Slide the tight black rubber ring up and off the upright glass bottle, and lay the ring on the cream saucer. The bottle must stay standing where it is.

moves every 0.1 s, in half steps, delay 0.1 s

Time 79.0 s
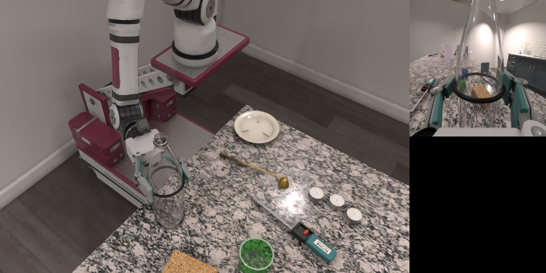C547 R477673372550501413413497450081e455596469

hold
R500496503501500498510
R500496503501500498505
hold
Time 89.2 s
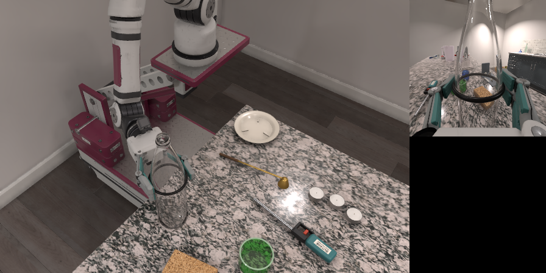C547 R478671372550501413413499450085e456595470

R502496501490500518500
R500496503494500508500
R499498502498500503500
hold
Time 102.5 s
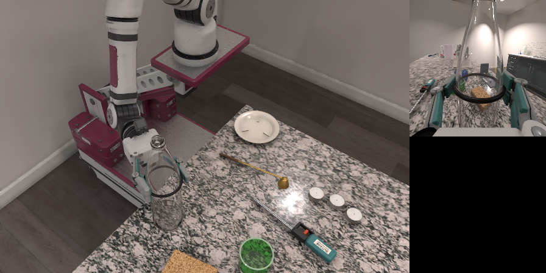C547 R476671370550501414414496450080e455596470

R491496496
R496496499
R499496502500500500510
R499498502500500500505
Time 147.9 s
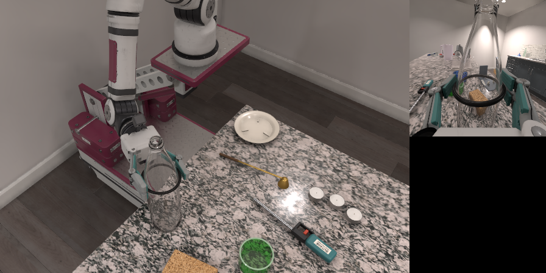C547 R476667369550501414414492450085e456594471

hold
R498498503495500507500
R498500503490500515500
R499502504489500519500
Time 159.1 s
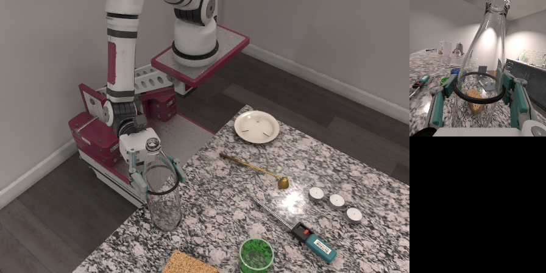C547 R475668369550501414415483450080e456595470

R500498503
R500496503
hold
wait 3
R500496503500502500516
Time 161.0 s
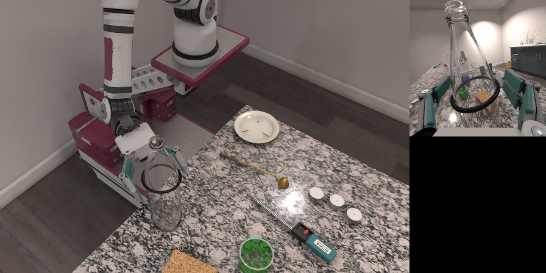C547 R474665369550501414416522451102e454593473

R497486500516500474500
R499488502511500481500
R499494502504500491500
hold
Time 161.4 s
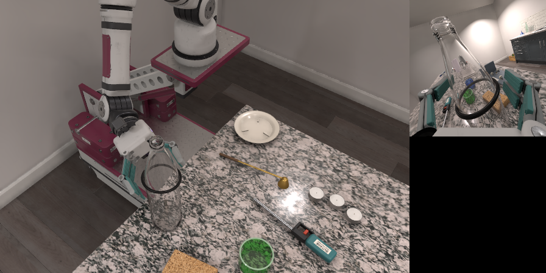C547 R473663368551501414421540454102e452593474

hold
R500496503500500500466
hold
hold
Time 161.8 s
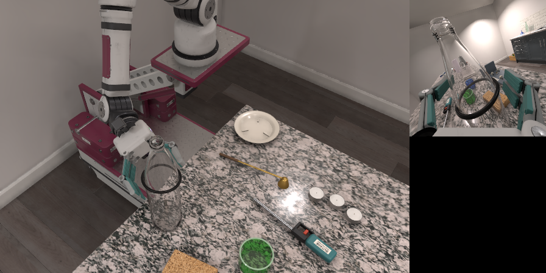C547 R473663368551501414421540454095e452593474

hold
hold
hold
hold
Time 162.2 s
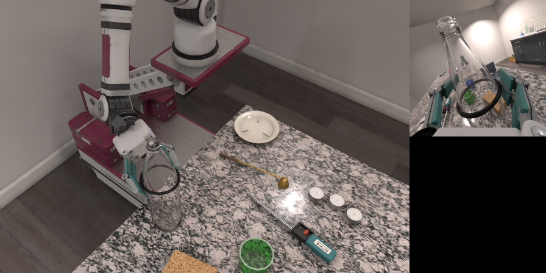C547 R473663368551501414420538454083e452593474

hold
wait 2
R504500505498500503500
R507500505495500511500
R507500505494500513490
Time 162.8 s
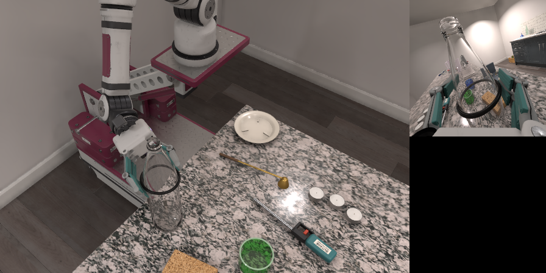C547 R473662369550500414419534453081e453592474

R502498504494500513490
R500496503494500513490
R499498502494500513490
R499500502494500508490
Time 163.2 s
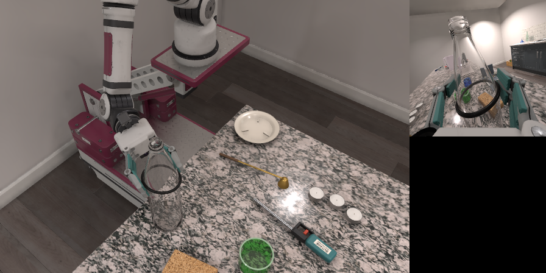C547 R474662369550501414416523451076e454591474

R499500502498500503489
hold
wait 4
R499500502498500506500
R499500502495500511500
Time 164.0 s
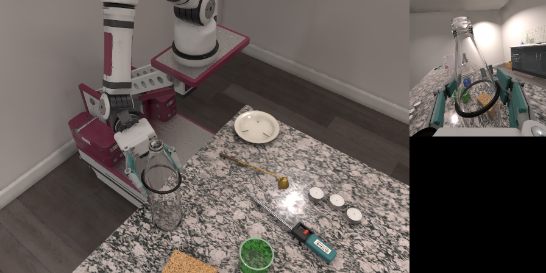C547 R474662369551501414416521451075e454591474

R499500502492502514500
R500500503494500513500
hold
R498498503498500506510
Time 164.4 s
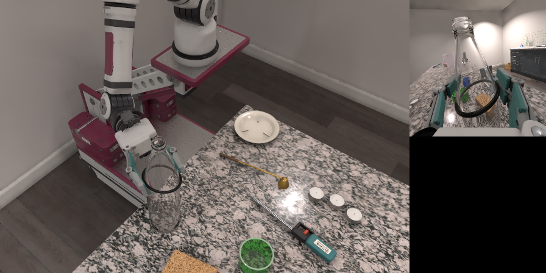C547 R474661369551501414415515450074e455591474

R499498502499502504508
hold
R502496504499500502500
R500496503500500500520
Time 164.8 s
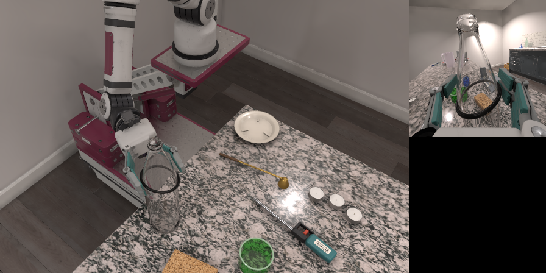C547 R474662369550501413414513450082e455591474

R500496503
R502496504
hold
hold
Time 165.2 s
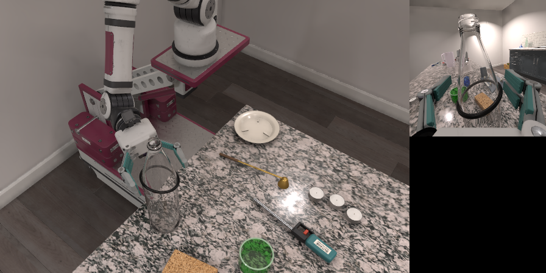C547 R474662369550501413414513450102e455591474

hold
R502500501491500513500
R502504501483500527500
R500506503481500533500
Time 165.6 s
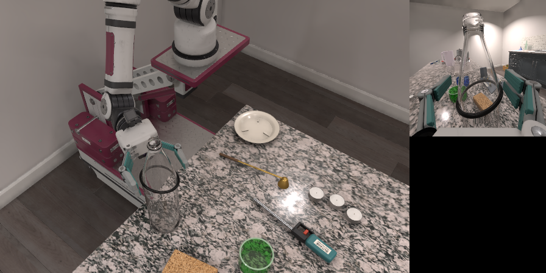C547 R474662369550501413414505450102e456591474

R500506503481500533500
R502506504481500531500
R502506504481500531500
R502506504481500531500
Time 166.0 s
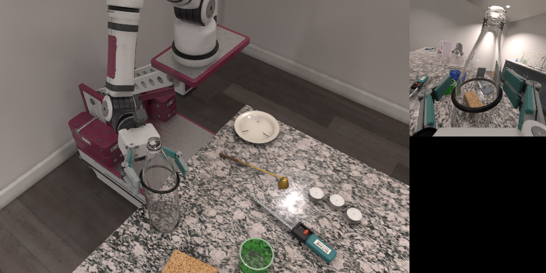C547 R474664369550501413416476451102e457592472

R503504502482500529500
R499502502490500518500
hold
R500496503499500502500
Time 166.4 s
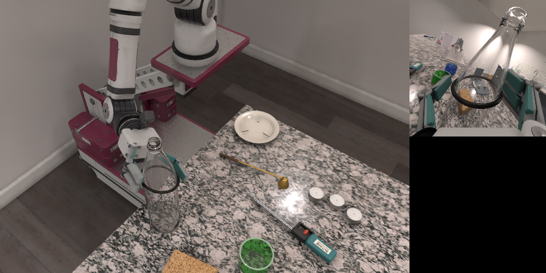C547 R475666369550501413422458454102e459593471

R500496503500500500463
R500496503
hold
hold
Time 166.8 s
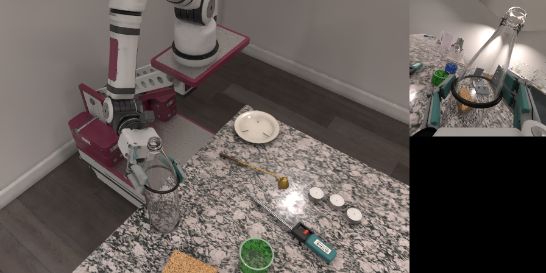C547 R475666369550501413422458454087e459593471

hold
hold
hold
hold
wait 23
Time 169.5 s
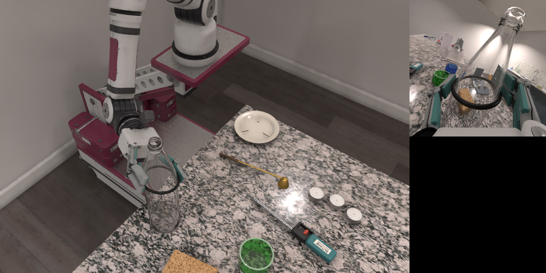C547 R475666369550501413421458454086e459593471

hold
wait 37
R499498502502500497500
R499498502506500492500
R502498501506500487500
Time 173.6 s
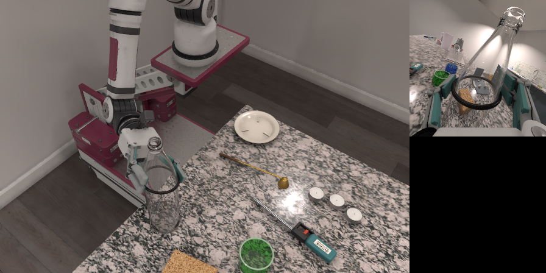C547 R474666369550501413421460454086e459593471

R503496502505500489500
R500496503507500490500
R500496503507500490500
hold
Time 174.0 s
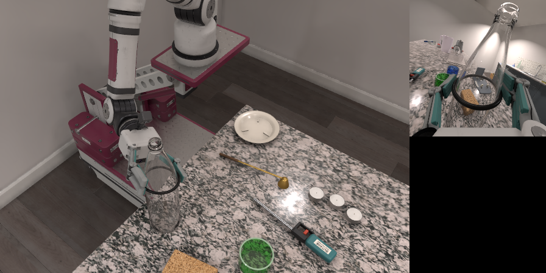C547 R475666369550501413418468452084e458593471

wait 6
R502496501501500498511
R500498500
R500506500
R498514499
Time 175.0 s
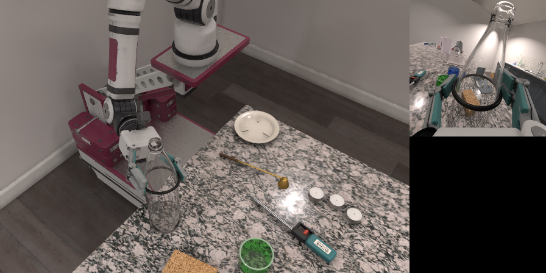C547 R475666369550501413417471452084e458593471

R498520499
R499518502
R500504503
R502498504
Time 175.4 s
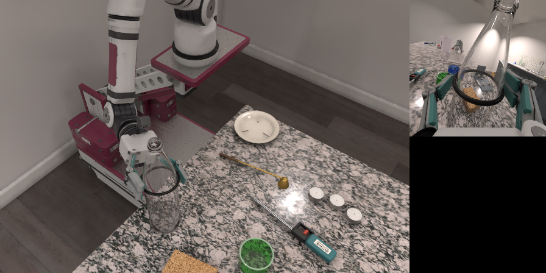C547 R475669369550501413417471452096e457595469

hold
hold
R500496503500500500490
hold
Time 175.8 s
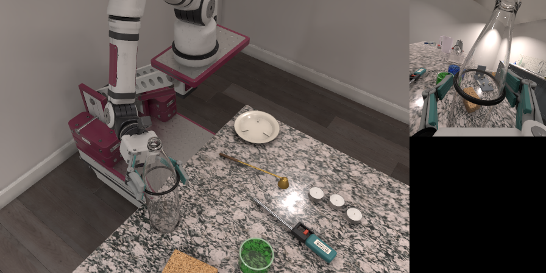C547 R475669369550501413417471452096e457595469

hold
hold
R500496503499500502500
R500492503497500505500
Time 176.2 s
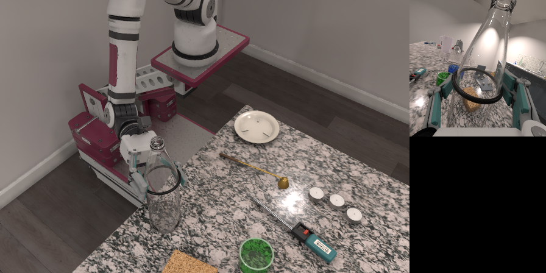C547 R475669369550501413417471452086e457595469

R500490503495500507500
hold
hold
R500496503500500500479
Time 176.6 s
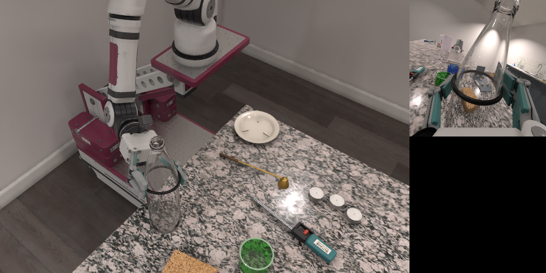C547 R475669369550501413418467452086e458595469

hold
hold
hold
hold
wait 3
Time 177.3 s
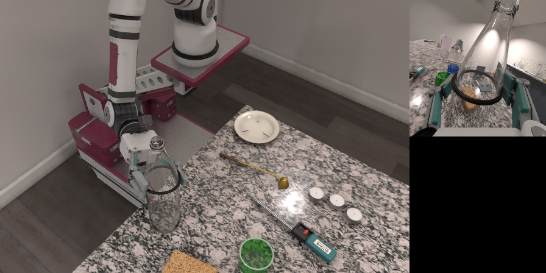C547 R475669369550501413418468452084e458595470

hold
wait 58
R500496503499500502510
hold
R500496503500500500500
